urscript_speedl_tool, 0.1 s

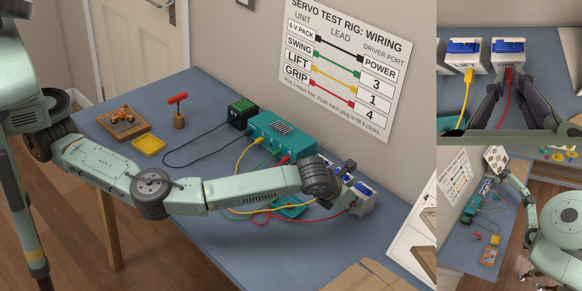R 346 956 975, 53 74 41, 61 0 -79, 13. Base. Camera 1013, 0 62 78, 100 0 0

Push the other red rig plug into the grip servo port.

speedl(in_tool([-0.015, 0.000, -0.018, 0.00, 0.00, 0.00]), a=5)
rq_move(255)
set_base([0.000, 0.000, 0.00])
